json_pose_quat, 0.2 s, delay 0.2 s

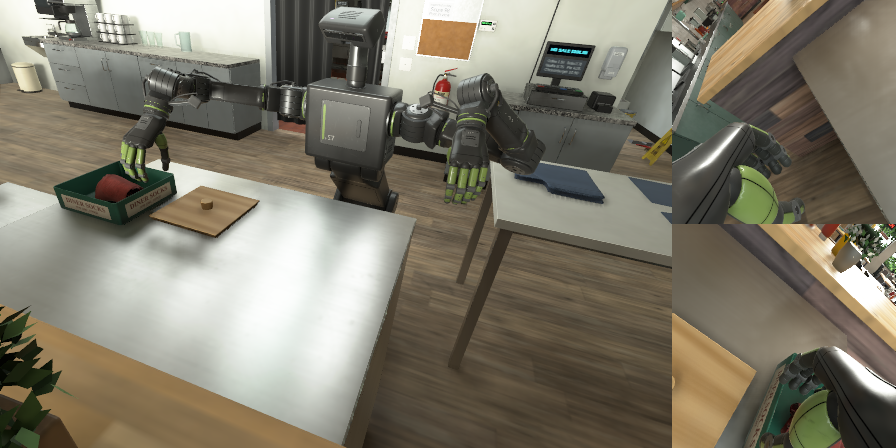R 552 -341 100, -1 -1 -100, 100 4 -1, 59, tips 15 10 125, 21 84 125, 4 85 126, -12 85 122, -28 85 109. L 413 374 162, 0 1 -100, -99 -16 0, 36, tips 15 -21 125, 21 -73 125, 4 -72 125, -12 -73 121, -28 -75 109. Base. Camera 1161 383 491, -80 -29 -52, -38 92 7
{"right": {"position": [0.552, -0.341, 0.100], "rotation": [0.002, -0.694, -0.720, 0.006], "gripper": 0.059, "thumb": [0.015, 0.010, 0.125], "index": [0.021, 0.084, 0.125], "middle": [0.004, 0.085, 0.126], "ring": [-0.012, 0.085, 0.122], "little": [-0.028, 0.085, 0.109]}, "left": {"position": [0.413, 0.374, 0.162], "rotation": [0.003, -0.762, 0.648, 0.003], "gripper": 0.036, "thumb": [0.015, -0.021, 0.125], "index": [0.021, -0.073, 0.125], "middle": [0.004, -0.072, 0.125], "ring": [-0.012, -0.073, 0.121], "little": [-0.028, -0.075, 0.109]}, "base": [0.000, 0.000, 0.000]}

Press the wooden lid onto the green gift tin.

{"right": {"position": [0.528, -0.254, 0.087], "rotation": [0.008, -0.694, -0.720, 0.004], "gripper": 0.050, "thumb": [0.015, 0.018, 0.124], "index": [0.021, 0.077, 0.125], "middle": [0.004, 0.080, 0.124], "ring": [-0.012, 0.082, 0.122]}, "left": {"position": [0.413, 0.374, 0.163], "rotation": [0.003, -0.762, 0.648, 0.002], "index": [0.021, -0.074, 0.125]}}
